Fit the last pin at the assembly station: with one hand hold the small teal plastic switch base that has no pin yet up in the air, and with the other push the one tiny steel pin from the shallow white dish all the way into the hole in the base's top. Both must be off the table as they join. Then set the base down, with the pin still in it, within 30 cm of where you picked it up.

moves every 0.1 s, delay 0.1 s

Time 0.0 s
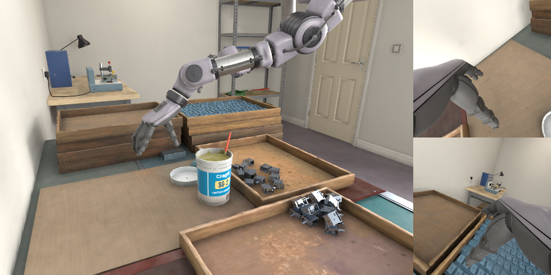C519 R484547574451587497445472578096t515488623i526605624m505606625r484606622l460602603e595502591 L464571440500600500590500543096t515512623i526395624m505394625r484394622l460398603e564494447

hold
Rm500498500
Rm500481499r501490501l500498501
Rm500456485r504458494l505476507
Rm500445462r505437467l511447495
Ri500499500m500458456r504449447l512440467
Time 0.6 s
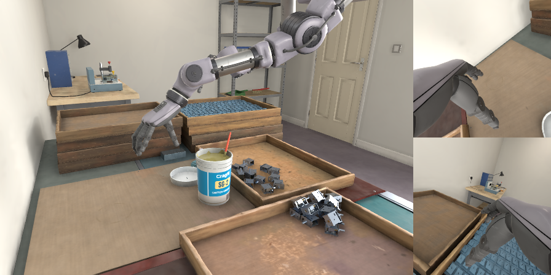C519 R484547574451587497445472578081t515488623i526605624m505562610r488563614l466575610e595502591 L464571440500600500590500543096t515512623i526395624m505394625r484394622l460398603e564494447

Rm500482469r501477457l507461453
Rr500496479l502489465
Ri500501500m500499494r500499493l499501485
Rm500500495r500500495l500501494
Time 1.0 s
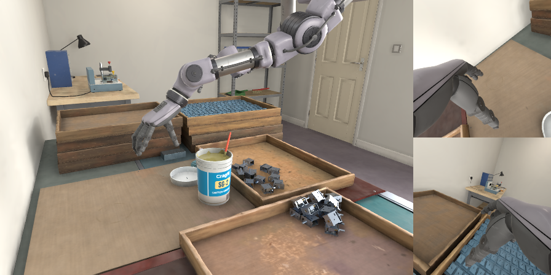C519 R484547574451587497445472578072t515488623i526605624m505544578r489539570l473537563e595502591 L464571440500600500590500543096t515512623i526395624m505394625r484394622l460398603e564494447

Lm500502500
Rr500501498 Lm500519499r501511501l500502501
Lm500544485r504542494l505524507
Lm500555462r505563467l511553495
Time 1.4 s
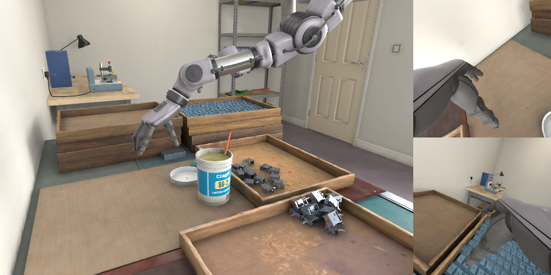C519 R484547574451587497445472578072t515488623i526605625m505544574r489540566l473537560e595502591 L464571440500600500590500543096t515512623i526395624m505406625r485401622l461400604e564494447

Li500501500m500541456r503551447l512560467
Lm500518469r501523457l507539453
Lr500504479l502511465
Li500499500m500501493r500501493l499499485
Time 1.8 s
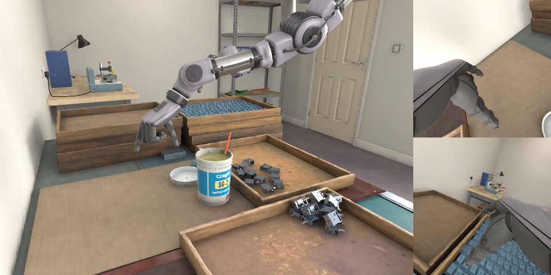C519 R484547574451587497445472578072t515488623i526605625m505544574r489540566l473537560e595502591 L464571440500600500590500543071t515512623i526396625m505456579r489460571l473464566e564494447

Li500501501r500500495l500499494
L500501497499499500500t500497501i499508501
L500502493498499501500t500493501i499512501r500499498
L500504486496497503500t500490501i499512500
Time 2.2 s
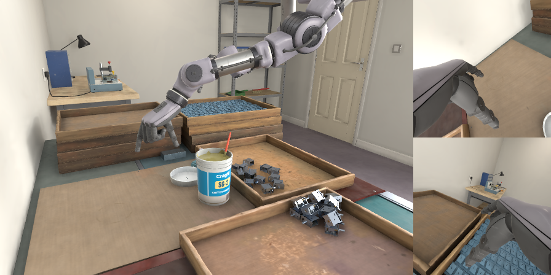C519 R484547574451587497445472578072t515488623i526605625m505544574r489540566l473537560e595502591 L464572440500600499590501544067t515511623i525401626m505457575r489460567l473463560e564493446

L501507478494495504500t500489501i499510500
L503510471491494506500t500490500i499510500
L503510466489494508500t500489500i499511500
L505512464489495509500t500489500i500505500
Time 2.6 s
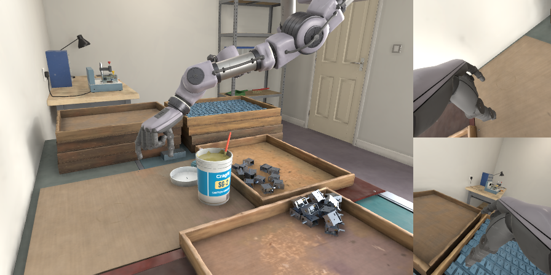C519 R484547574451587497445472578072t515488623i526605625m505544574r489540566l473537560e595502591 L465575427491599486585514550044t515496625i524417626m505457575r489460566l473463560e564494444

L506511465489496509500t500490500i500505500
L508510468490497509500t500497500i500505500m500500499
L509509473491499510500t501489499i499515498m500500497r500500498l500500498
L510508475492501509500t500501500i500501500m500500499r500500499l500500499
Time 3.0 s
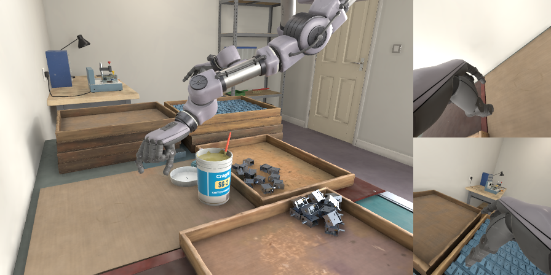C519 R484547574451587497445472578072t515488623i526605625m505544574r489540566l473537560e595502591 L467580413478594472580533550031t515487624i523425625m505456574r489460566l473463559e565495441

L511507478493503508500m500500501r500500501l500500501
L511506481494504508500t499502500i501493501r500500501l500500501
L511504484495505508500m500500501
L511503485496505507500i500499500
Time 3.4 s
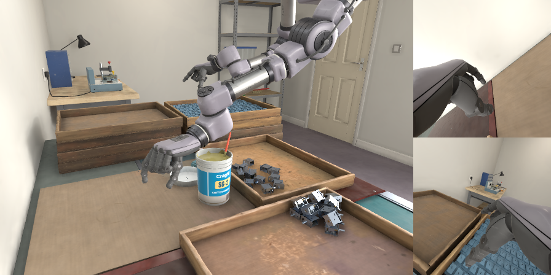C519 R484547574451587497445472578072t515488623i526605625m505544574r489540566l473537560e595502591 L471582405468589467578545543032t515487624i523422626m505457574r489460566l473463560e568497441

L512503485496506506500
L512502487497507505500
L513502488498507504500e509507501
L513501489499507504500e507505500
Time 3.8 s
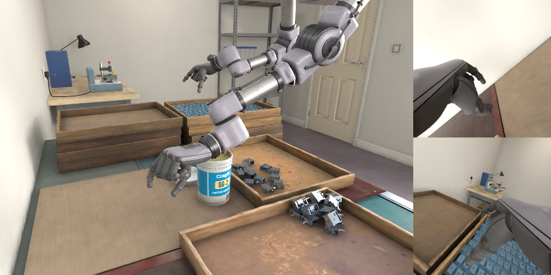C519 R484547574451587497445472578072t515488623i526605625m505544574r489540566l473537560e595502591 L476583398457584467578553532031t515485624i523422626m505457574r489460566l473463560e574502441

L512500490499507503500
L513499490499507503500
L513498490500508502500
L513498492500508501500
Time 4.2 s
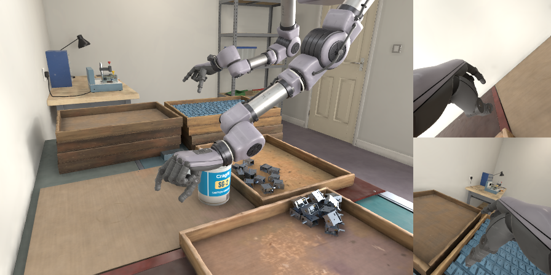C519 R484547574451587497445472578072t515488623i526605625m505544574r489540566l473537560e595502591 L481583394450582472579556523031t515485624i523422626m505457574r489460566l473463560e579504440

L513497492500508501500
L514496492501509501500
L515496492501509500500
L517496493501509499500
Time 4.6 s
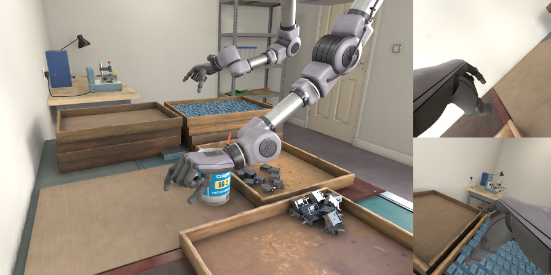C519 R484547574451587496445472578072t515488623i526605625m505544574r489540566l473537560e595502591 L486582391447582478581556515031t515485624i523422626m505457574r489460566l473463560e584507437

L517495494502510499500
L519495493502512498500
L520495493502513497500
L523494492503514496500
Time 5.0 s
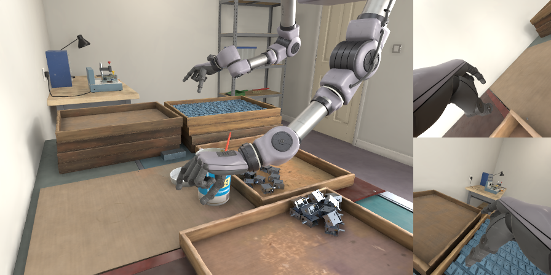C519 R484547574451587496444472578072t515488623i526605625m505544574r489540566l473537560e595502591 L494580389447584487584554503031t515485624i523422626m505457574r489460566l473463560e594510432

L525494492503514494500
L526493492503515493500
L526493492503516491500
L525492492503516490500
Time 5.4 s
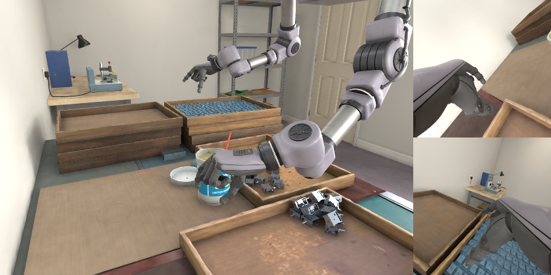C519 R484547574451587496444472578072t515488623i526605625m505544574r489540566l473537560e595502591 L506578386456590502589544485031t515485624i523422626m505457574r489460566l473463560e606510419

L524491491502516490500
L524491492502516489500
L523491493501515489500
L521491494500515489500
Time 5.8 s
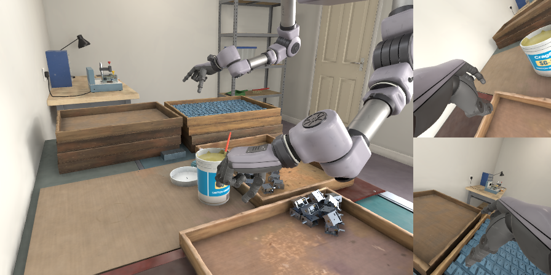C519 R484547574451587496444472578072t515488623i526605625m505544574r489540566l473537560e595502591 L516575383470595511589532468031t515485624i523422626m505457574r489460566l473463560e609508411

L520492496500515488500
L519491496500514488500
L518491497500514487500
L518492497500514487500
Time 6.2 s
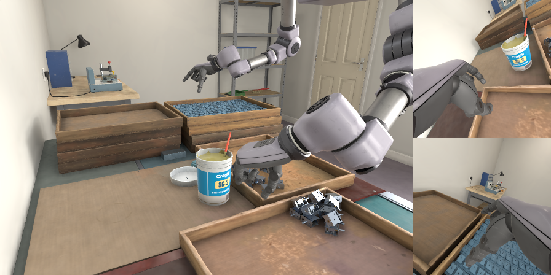C519 R484547574451587497445472578072t515488623i526605625m505544574r489540566l473537560e595502591 L527572381493599515584514447031t515485624i523422626m505457574r489460566l473463560e609503402

L517492498500513487500
L517492498499513486500
L517492498499512486500
L516492498499512486500
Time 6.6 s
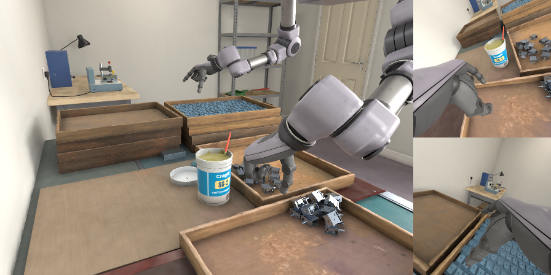C519 R484547574451587497445472578072t515488623i526605625m505544574r489540566l473537560e595502591 L534569380513598513575499434031t515485624i523422626m505457574r489460566l473463560e606500399

L516491498499512485500
L514491498499510486500
L511492498499508488500
L509494499500506491500
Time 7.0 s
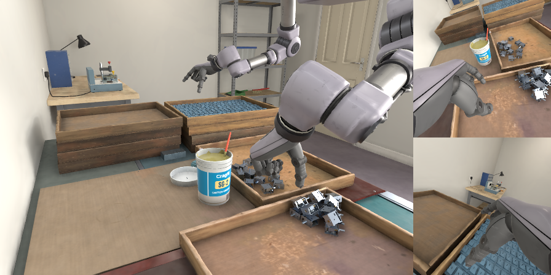C519 R484547574451587497445472578072t515488623i526605625m505544574r489540566l473537560e595502591 L543565379535593507561482423031t515485624i523422626m505457574r489460566l473463560e601497396

L505496499500504494500
L503498500500502497500
L501499500
hold
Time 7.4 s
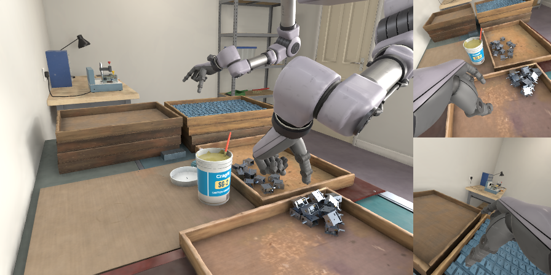C519 R484547574451587497445472578072t515488623i526605625m505544574r489540566l473537560e595502591 L544564379541591505557479421031t515485624i523422626m505457574r489460566l473463560e599496396

hold
B500501502
B503504511
B507510528
B511517546
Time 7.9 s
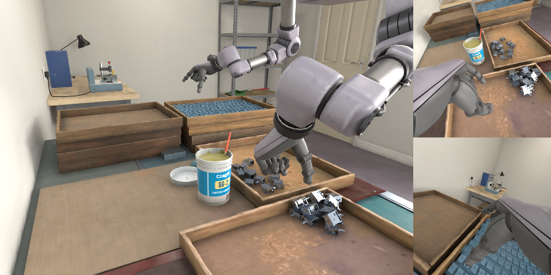C519 R483547572451587496444472578072t515488623i526605625m505544574r489540566l473537560e594502590 L546564378541591506558479421031t515485624i523422626m505457574r489460566l473463560e600496395

B514522558
B515524563
B515523562
B512519552
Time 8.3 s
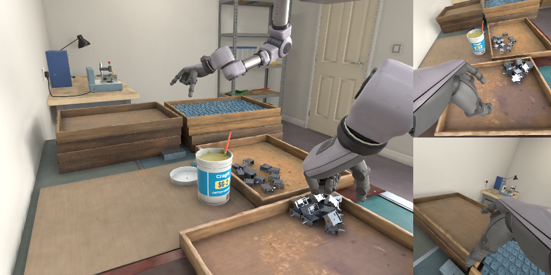C519 R473547541452587488432472568072t515488623i526605625m505544574r489540566l473537560e579502576 L565564359539591512570479431031t515485624i523422626m505457574r489460566l473463560e616496385

B508514536
B504507518
hold
hold
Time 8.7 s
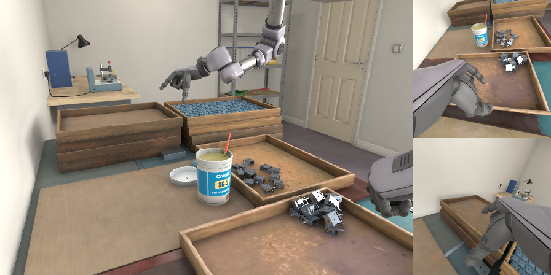C519 R468547518454587483425472560072t515488623i526605625m505544574r489540566l473537560e570502565 L581564347538591517577479440031t515485624i523422626m505457574r489460566l473463560e629496380

hold
hold
hold
hold
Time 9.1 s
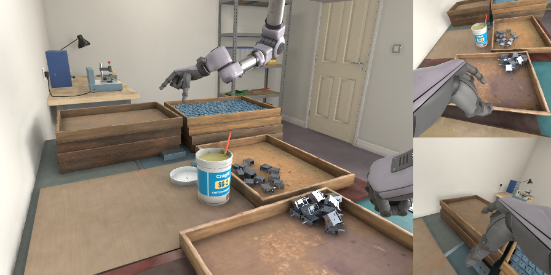C519 R468547519454587483425472560072t515488623i526605625m505544574r489540566l473537560e570502566 L580564348538591517577479440031t515485624i523422626m505457574r489460566l473463560e628496380

R500501500 L500501500
R500506500e500506500 L500506500e500506500
R500513500e500513500 L500513500e500514500
R500520500e500520500 L500520501e500520500
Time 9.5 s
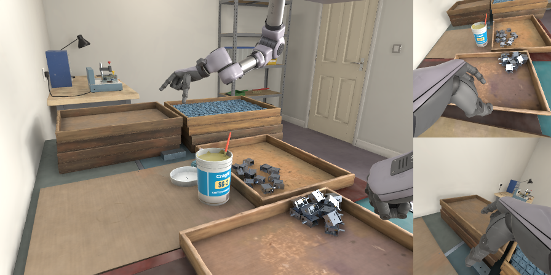C519 R468549519454587483425472560072t515488623i526605625m505544574r489540566l473537560e570505566 L580567348538591517577479440031t515485624i523422626m505457574r489460566l473463560e628498380

R500525500e501523499 L500525500e499521500
R500526500e501523498 L500526500e498521500
R500524500e501522499 L500524500e499521500
R500520500e500520500 L500520500e500520500
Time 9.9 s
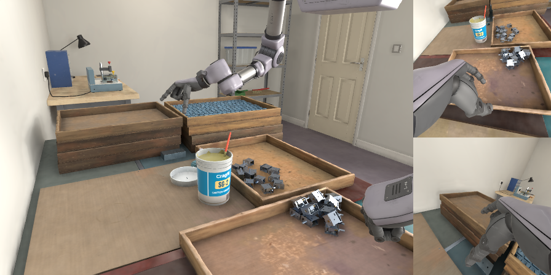C519 R468559519454587483425472560072t515488623i526605625m505544574r489540566l473537560e570512565 L581576348538591517577479440031t515485624i523422626m505457574r489460566l473463560e628505380

R500519500e500520501 L500519499e500520500
R500520500e500521501 L500520500e500521500
R500522500e500521500 L500522500e500521500
R500521500e500520500 L500521500e500521500
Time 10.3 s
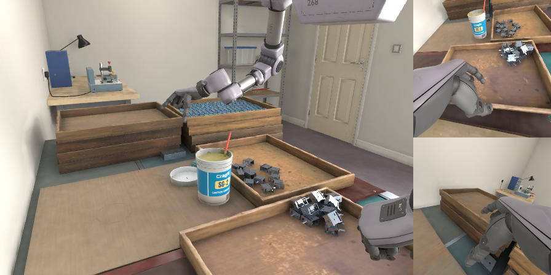C519 R468569519454587483425472560072t515488623i526605625m505544574r489540566l473537560e570523565 L581586348538591517577479440031t515485624i523422626m505457574r489460566l473463560e628516380

R500519500e500520501 L500519500e500520500
R500516500e499519502 L500515500e502521500
R500508500e499514503 L500508500e503516500
hold
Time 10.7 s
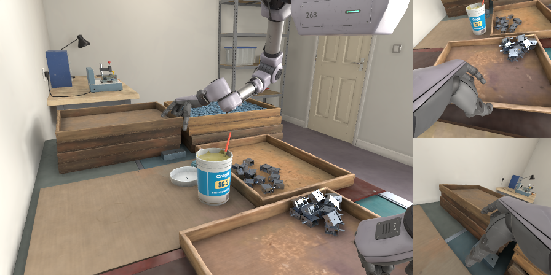C519 R468575519454587483425472560072t515488623i526605625m505544574r489540566l473537560e570531566 L580592348538591517577479440031t515485624i523422626m505457574r489460566l473463560e628525380

R500500500
hold
hold
hold
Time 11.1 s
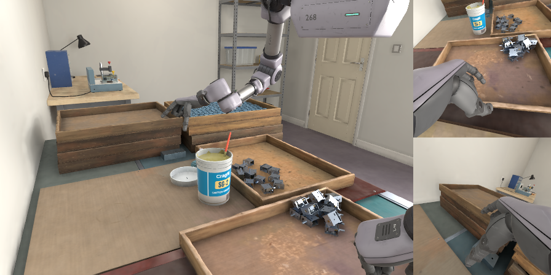C519 R468575519454587483425472560072t515488623i526605625m505544574r489540566l473537560e570531566 L580592348538591517577479440031t515485624i523422626m505457574r489460566l473463560e628525380

R501502498500498500500t500503501i500496501
R502505495500497500500t500507501i499493501
R504510491501494501500t500510501i499490501
R505513487501491501500t500511500i499490500
R507518485502488500500t500510498i499490497
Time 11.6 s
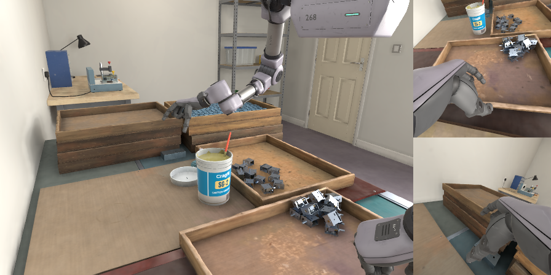C519 R469578516454587481421471555058t515496624i525596626m505544574r489540566l473537560e572532564 L580592348538591517577479440031t515485624i523422626m505457574r489460566l473463560e628525380

R508520483502486499500t500511493i499490493
R508521481503486498500t500511489i499490489
R508521481504486497500t500510486i499491487
R508520481505486495500t500510490i499491491
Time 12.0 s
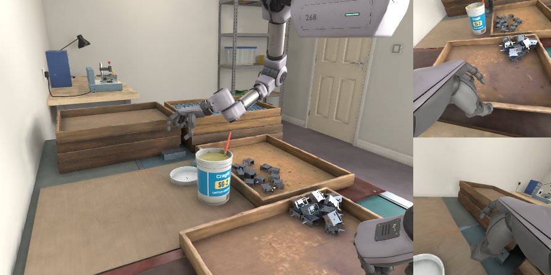C519 R472586509459588476413470539039t515509618i524583619m505544574r489540566l473537560e575533561 L580592348538591517577479440031t515485624i523422626m505457574r489460566l473463560e628525380

R507519482506487493500t500510495i499491495
R506519483507488492500t500511499i499490499
R506518483508488491500t500510500i499490500
R506518484509489490500t500510500i499490500
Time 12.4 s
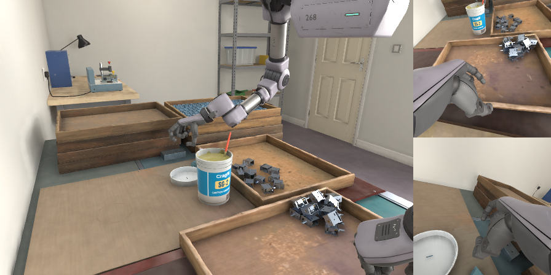C519 R476595501474594479404477517018t515524609i523569610m505544574r489540566l473537560e576537553 L580592348538591517577479440031t515485624i523422626m505457574r489460566l473463560e628525380

R505517486510490490500i499495500
R505516486511490490500i499494500
R504514487511490491500t500504500
R504512489509492492500t500497499i499494498m500500499r500500499l500500499
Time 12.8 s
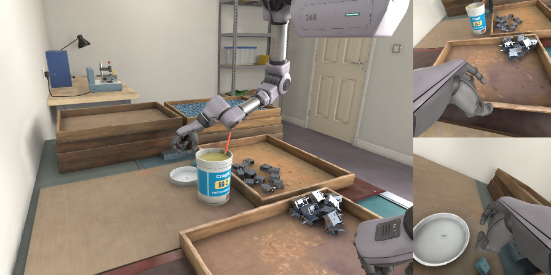C519 R479602496488599488401488502006t515532609i522562610m505544574r489540566l473537560e575540546 L580592348538591517577479440031t515485624i523422626m505457574r489460566l473463560e628525380

R503509492507494493500i500499500m500499500r500499500l500500499
R503506495505496495500t500499500m500499500r500499500l500501500
R501504497503497497500t500502500i500500499r500500501l500500501
Rt501508498i500495497m500500498r500501498l500500499
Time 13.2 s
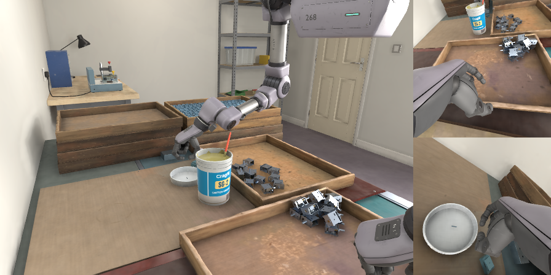C519 R481606492499600498400499492006t515530608i522558610m505543574r489540566l473538559e572542539 L580592348538591517577479440031t515485624i523422626m505457574r489460566l473463560e628525380

Rt500503500i500501500m500501500r500501500l500499500
hold
Rl500500501
R500500499
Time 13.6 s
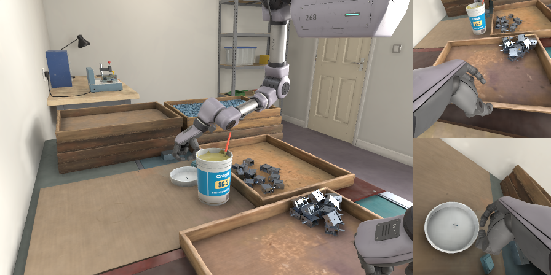C519 R481607492500600500400500490002t516534608i522558609m505544574r489540566l473537559e572542539 L580592348538591517577479440031t515485624i523422626m505457574r489460566l473463560e628525380

R500502496
R501506491
R501510484
R501514478
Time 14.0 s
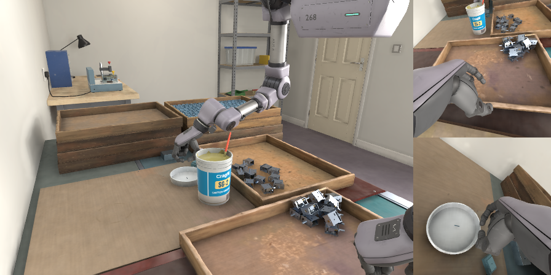C519 R481608490500600499400500490002t516534608i522559609m505544574r489540566l473537560e572543537 L580592348538591517577479440031t515485624i523422626m505457574r489460566l473463560e628525380

R501515478501499500500
R501514483
R501512490500500500500
R500510496
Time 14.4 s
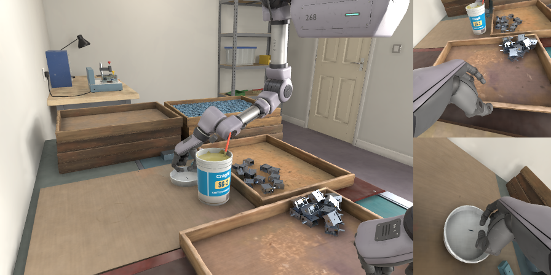C519 R481613482500600500401500489003t516534608i522559609m505544574r489540566l473537560e572544527 L580592348538591516577479440031t515485624i523422626m505457574r489460566l473463560e628525380

R500507499
R500505500
hold
hold
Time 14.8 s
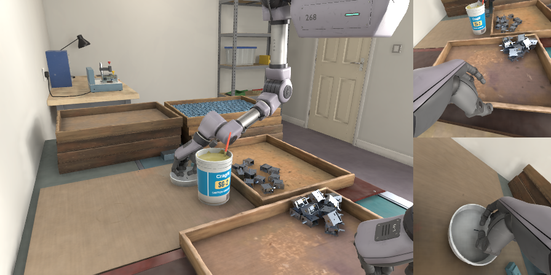C519 R481617481500600500401500490003t516534608i522559609m505544574r489540566l473537560e571545526 L580592348538591517577479440031t515485624i523422626m505457574r489460566l473463560e628525380

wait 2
R501501499
R501502499
R501504499
R501504499
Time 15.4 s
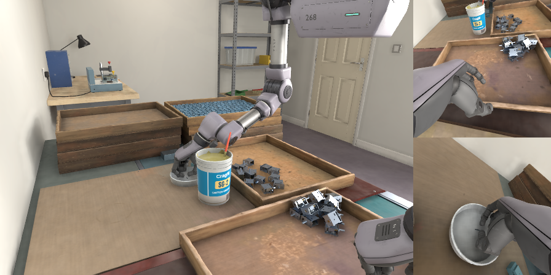C519 R482618480500600500401500490003t516534608i522559609m505544574r489540566l473537560e571545525 L580592348538591517577479440031t515485624i523422626m505457574r489460566l473463560e628525380

R501504499
R500503500
hold
hold
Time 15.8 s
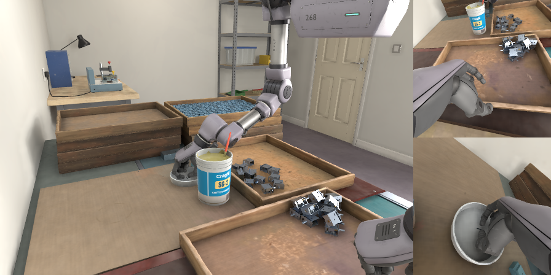C519 R482619480500600500401500490002t516534608i522559609m505544574r489540566l473537560e571545525 L580592348538591517577479440031t515485624i523422626m505457574r489460566l473463560e628525380

hold
Rt500503501i500497501
Rt500505500i500496500
Ri500495500
Rt500504500i500495500
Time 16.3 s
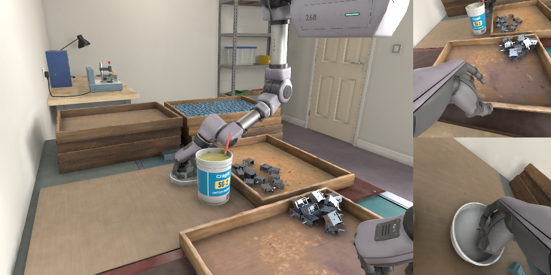C519 R481619480500600500401500490000t516537608i522556610m505544574r489540566l473537560e571545525 L580592348538591517577479440031t515485624i523422626m505457574r489460566l473463560e628525380

Ri500496501
Rt500502501i500496501
Rt500503500i500498500
R501502500t500501499i500498499
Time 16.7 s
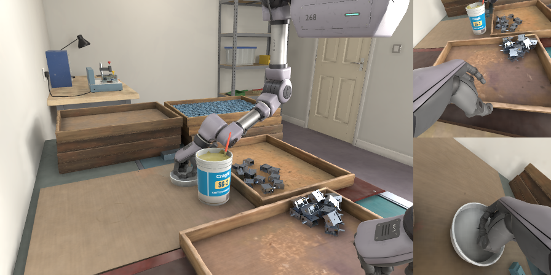C519 R481619480500600500401500490000t516540608i521551610m505544574r489540566l473537560e571545525 L580592348538591517577479440031t515485624i523422626m505457574r489460566l473463560e628525380

Rt501504498i500496497m500500497r500500497l500500498
hold
Rm500500497r500500497l500500497
Rm500500497r500500497
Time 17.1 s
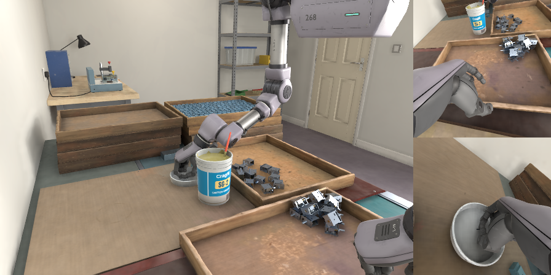C519 R481619480500600500401500490000t515541608i521550609m505544571r489541563l473537558e570545525 L580592348538591517577479440031t515485624i523422626m505457574r489460566l473463560e628525380

Rm500500497l500500498
Rm500500497r500500497l500500498
hold
Rm500500497r500501498l500501498
hold
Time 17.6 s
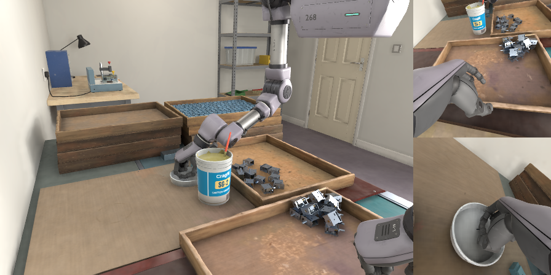C519 R481619480500600500401500490000t515541608i521550609m505544568r489541560l473537555e570545525 L580592348538591517577479440031t515485624i523422626m505457574r489460566l473463560e628525380

hold
R501500500
R501499500r500500499l500501499
R501497500
